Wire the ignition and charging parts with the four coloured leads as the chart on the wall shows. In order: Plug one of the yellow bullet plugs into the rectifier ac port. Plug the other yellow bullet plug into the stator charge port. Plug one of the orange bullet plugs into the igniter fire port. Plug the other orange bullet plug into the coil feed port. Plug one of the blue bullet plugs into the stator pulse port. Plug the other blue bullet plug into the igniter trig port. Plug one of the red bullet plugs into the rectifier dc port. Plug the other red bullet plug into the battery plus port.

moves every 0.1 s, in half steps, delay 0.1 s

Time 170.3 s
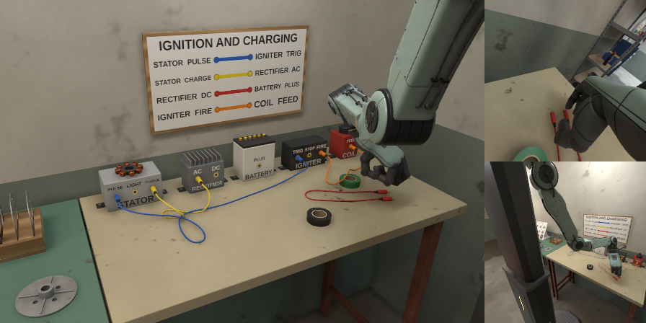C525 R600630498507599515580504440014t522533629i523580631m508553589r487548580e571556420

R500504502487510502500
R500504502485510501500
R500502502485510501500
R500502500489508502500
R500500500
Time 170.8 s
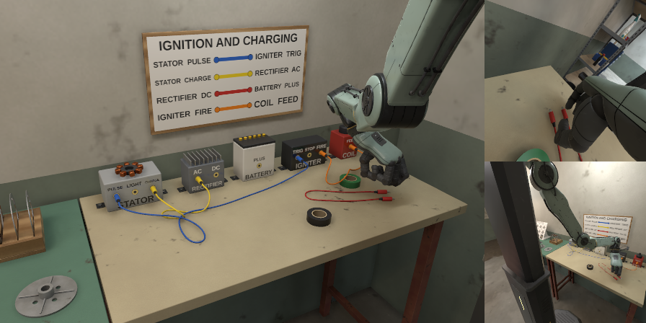C525 R599631498506600504575498433014t522533629i523580631m508553589r487548580e571551431

hold
R500498500500500500500
hold
hold
R500502502
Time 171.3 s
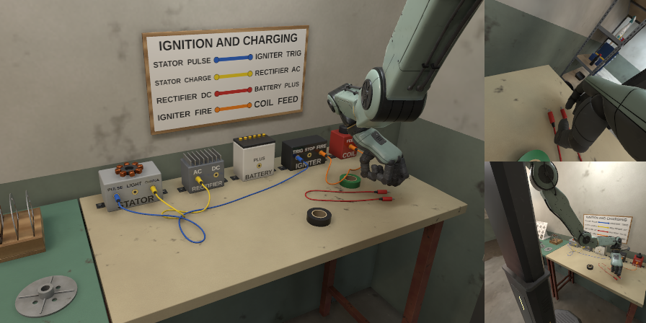C525 R600631498506600501573497432014t522533629i523580631m508553589r487548580e572550433

R502506502
R505512505
R509518508
R510526510
R508530510
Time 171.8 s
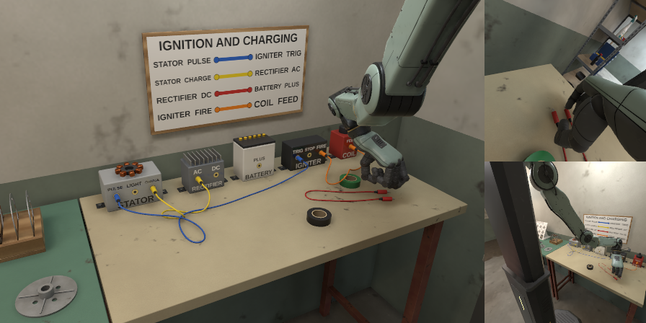C525 R601634499506600501573496432014t522533629i523580631m508553589r487548580e572548436

R507528507
R503524505
R502518500
R500512498
R500506500
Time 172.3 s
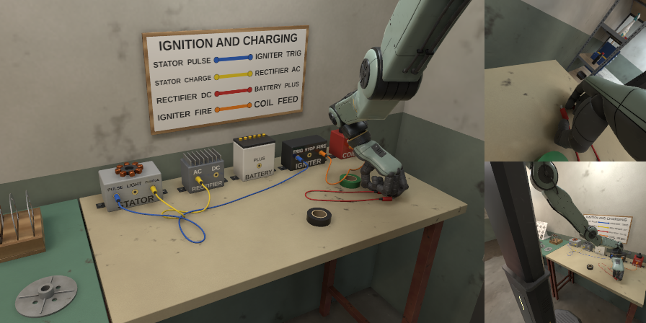C525 R602641501506600501574496432014t522533629i523580631m508553589r487548580e573542443

hold
hold
Rt500501500i500498500
Rt500504500i500495500
hold
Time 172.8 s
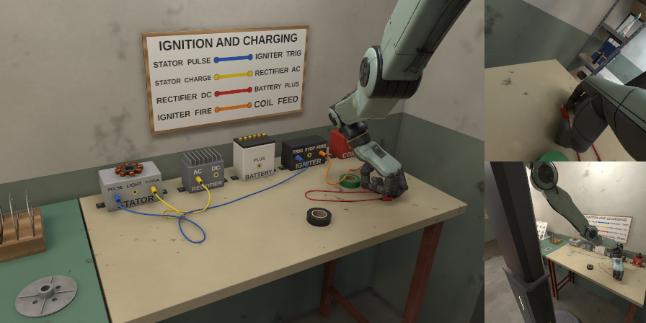C525 R602642501506600502574497432013t522533628i523579631m508553589r487548580e573542444

Rt500504500i500495500
Ri500495500
Ri501495500
Rt500502500i501495500
Rt501502499i501496498
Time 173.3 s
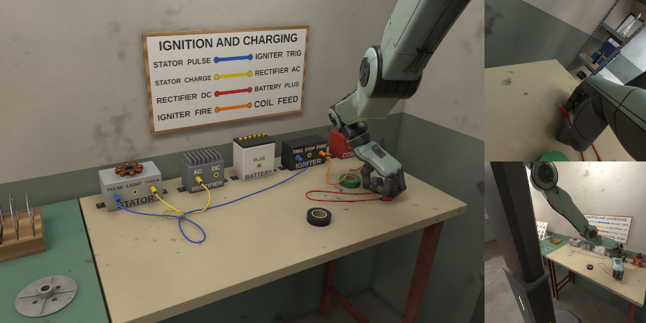C525 R602642501506600502574497432006t522538628i524572631m508553589r487548580e573542444

Rt502512494i502488493m500500497r500501497
Rt503521488i504481487m500500496r500500496
Rt503522488i504481488
Rt502522489i504480488m500500496r500500497
Rt503522489m500500496r500500497
